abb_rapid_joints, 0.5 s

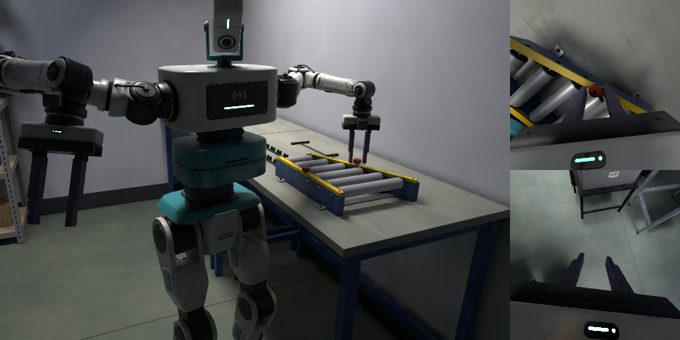R joints 51 112 -41 125 -94 80 55, 346 -526 218, 31 -29 -91, -57 -82 7, 52. L joints 85 133 -88 128 -89 86 133, 152 529 100, 1 0 -100, 66 75 1, 40. Torso joints 385. Base. Camera 1059 -604 523, -77 56 -32, 58 81 1
T_ROB_R: MoveAbsJ [50.6,112.2,-40.6,125.3,-94.2,80.5,54.9], vmax, fine, tool0;
T_ROB_R: g_MoveTo 52.3;
T_ROB_L: MoveAbsJ [85.2,133.2,-88.4,127.8,-88.6,86.0,133.0], vmax, fine, tool0;
T_ROB_L: g_MoveTo 39.6;
Set_torso [385.0];
Set_base [0.0,0.0,0.0];

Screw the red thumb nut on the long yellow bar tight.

T_ROB_R: MoveAbsJ [50.6,112.2,-40.5,125.3,-94.2,80.5,54.9], vmax, fine, tool0;
T_ROB_L: MoveAbsJ [83.7,133.0,-87.8,127.8,-88.0,85.2,167.2], vmax, fine, tool0;
Set_torso [384.0];
Set_base [-0.2,0.0,0.0];
